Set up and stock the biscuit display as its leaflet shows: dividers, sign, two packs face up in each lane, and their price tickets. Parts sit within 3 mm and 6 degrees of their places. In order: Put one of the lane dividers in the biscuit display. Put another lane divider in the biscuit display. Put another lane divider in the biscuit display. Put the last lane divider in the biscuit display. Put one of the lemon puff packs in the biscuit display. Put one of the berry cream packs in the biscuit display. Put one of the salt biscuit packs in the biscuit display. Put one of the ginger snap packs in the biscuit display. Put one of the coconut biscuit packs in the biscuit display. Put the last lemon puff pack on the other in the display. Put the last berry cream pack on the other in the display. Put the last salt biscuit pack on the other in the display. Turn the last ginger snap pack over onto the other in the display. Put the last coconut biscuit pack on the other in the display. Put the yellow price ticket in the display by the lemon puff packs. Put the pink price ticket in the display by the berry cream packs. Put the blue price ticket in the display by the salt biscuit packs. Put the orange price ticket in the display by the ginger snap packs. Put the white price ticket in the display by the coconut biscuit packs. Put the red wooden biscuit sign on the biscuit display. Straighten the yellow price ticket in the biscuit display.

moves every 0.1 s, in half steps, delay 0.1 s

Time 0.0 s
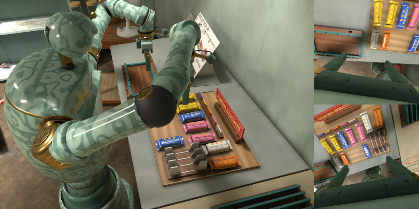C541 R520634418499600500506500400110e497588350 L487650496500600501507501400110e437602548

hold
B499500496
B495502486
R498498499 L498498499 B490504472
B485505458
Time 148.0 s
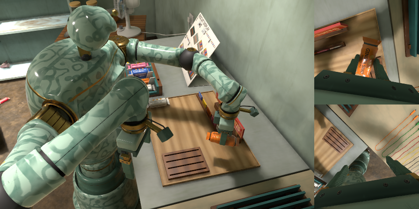C541 R485634349499600501468501405110e432596302 L559678403502600500465500406041e532630469

L485498544502536501500
L484500545500536500500
L485500546500536500500
L486500545502536501500
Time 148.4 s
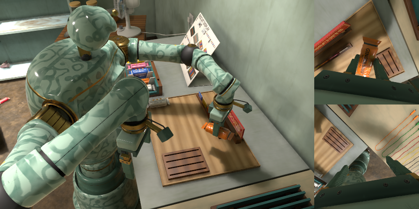C541 R485634349499600501468501405110e432596302 L556677413502600500441501419041e534631480

L485500544502538501500
L484500545500538500500
L485500546500536500500
L486500545502536501500
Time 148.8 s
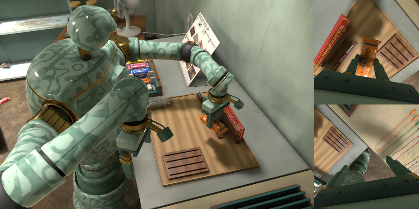C541 R485634349499600501468501405110e432596302 L553678422502600499420501439041e534634490

L486500545502536501500
L485500544500536500500
L485498544500536500500
L486498545502538501500
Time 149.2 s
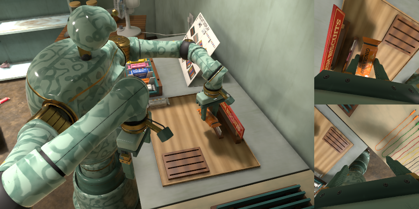C541 R485634349499600501468500405110e432596302 L550678432501600499407501463041e533636500

L486500545502538501500
L485500544500536500500
L485500544500536500500
L486498545500536500500e485514536
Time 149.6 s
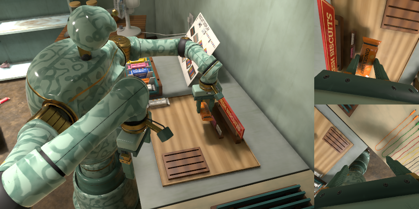C541 R485634349499600501468500405110e432596302 L547678442501600499400501491041e530638510

L486498545503536500500
L486500545501536498500
L486500545500536500500
L485498544502536501500
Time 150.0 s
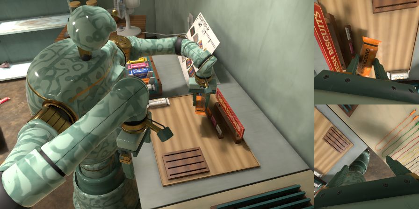C541 R485634349499600501468501405110e432596302 L544678451501600499402501519041e526640519

L485498544502536501500
L486500545500536500500
L486500545500536500500
L486500545500538500500
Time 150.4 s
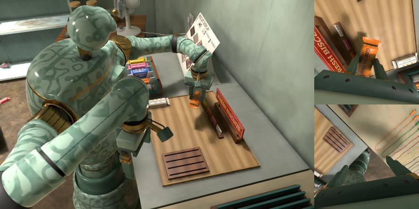C541 R485634349499600501468500405110e432596302 L541678461500600499411501545041e522641527

L485498544501538498500
L485498544501536498500e472508534
L486500545502536501500
L486500545502536501500
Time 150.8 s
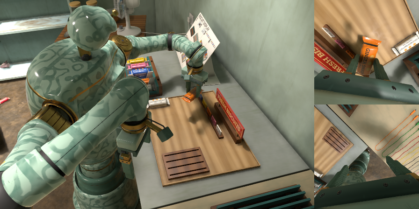C541 R485634349499600501468500405110e432596302 L538678470501600499427501569041e516643536

L485500544500536500500
L485500544500534500500
L488498543501524498500
L488498539500512500500
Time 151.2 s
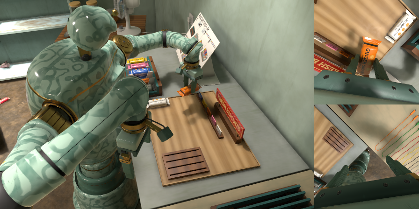C541 R485634349499600501468500405110e432596302 L535678480500600500447501585041e508642543

L492500524
hold
hold
hold
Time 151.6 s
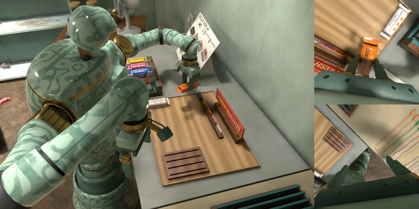C541 R485634349499600501468500405110e432596302 L534678484500600499450501587041e503640548

B500500501
B499497509
B497490523
B495484538
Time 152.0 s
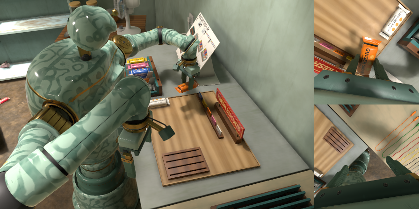C541 R486634350499600501470500405110e433596302 L532678486500600499448500585041e502640549

L497496498501500498500 B493479551
B492475561
B491472567
B491472568
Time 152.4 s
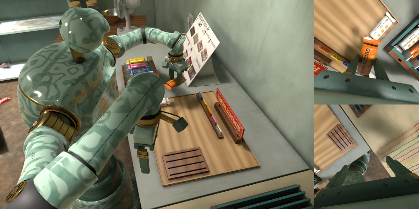C541 R494634354499600501485500401110e447596298 L517678496500600500435500576041e480640552

B492473565
B493477555
B494482543
B496489528
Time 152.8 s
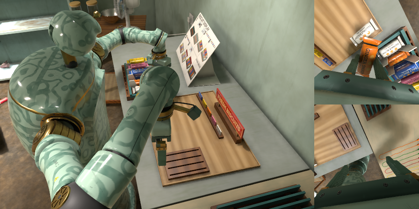C541 R501634360499600500504500400110e467596297 L498678503501600500422500563041e450640552

B498495513
hold
hold
hold
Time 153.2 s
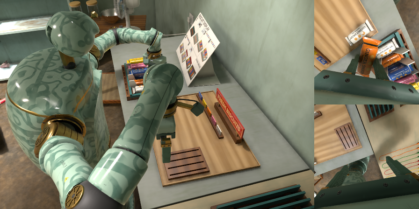C541 R502634361499600500507500400110e472596297 L494678504500600500420500560041e442640551

hold
hold
hold
L486498515500516500500
L473498530500530500500
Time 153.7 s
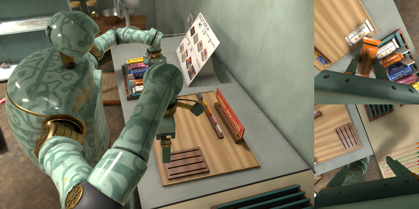C541 R502634361499600500507500400110e472596297 L495678504500600500420500560041e442640551

L467500538500536500500
L467500538500538500500
L468500536500538500500
L468500536501538498500
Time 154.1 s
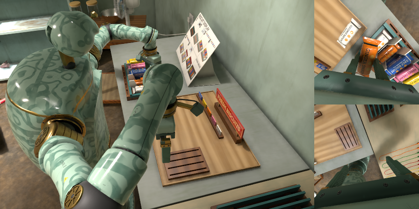C541 R502634361499600500507500400110e472596297 L488678512500600500438500578041e431634554

L468500536501538498500
L467500538500538500500
L468502539500536500500
L470504537500534500500
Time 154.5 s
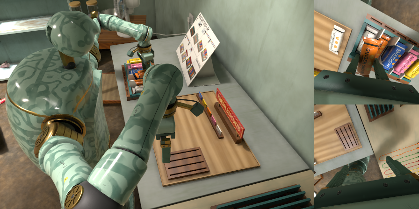C541 R502634361499600500507500400110e472596297 L481678520500600500463500593041e418618555

L470508533500526500500
L474512528500514500500
L485508516500506500500
L495502506
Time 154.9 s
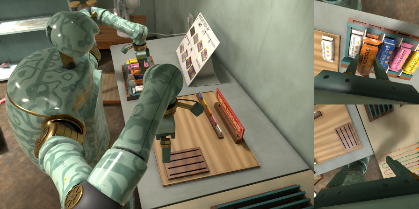C541 R502634361499600500507500400110e472596297 L475680527500600500481500598041e409609552

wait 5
L498500499
hold
hold
L496512502
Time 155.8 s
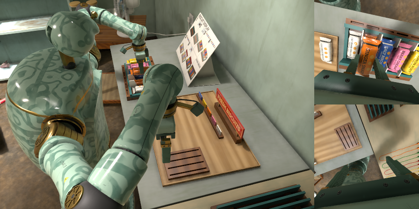C541 R502634361499600500507500400110e472596297 L474681528500600500482500598041e409608552

L492526504501498498500
L493536502
L497540500
L500536500
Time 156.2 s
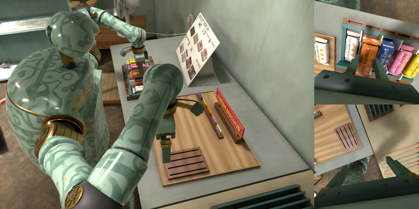C541 R502634361499600500507500400110e472596297 L473686528500600500481500598041e409609552

L500528500
L498518499
L498510499
hold
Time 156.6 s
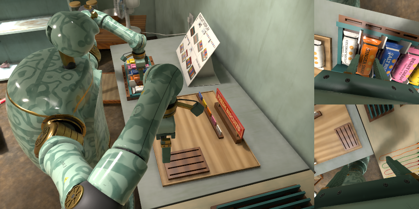C541 R502634361499600500507500400110e472596297 L473692528500600500481500598041e410611553

hold
L500500500500500500508
hold
hold
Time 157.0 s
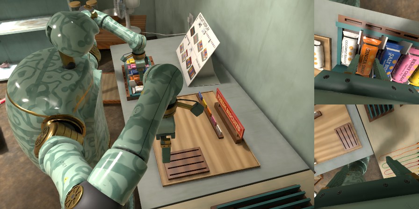C541 R502634361499600500507500400110e472596297 L473693528500600501481500598049e411611553

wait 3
L499494502
L499470502
L502446494
L516446465
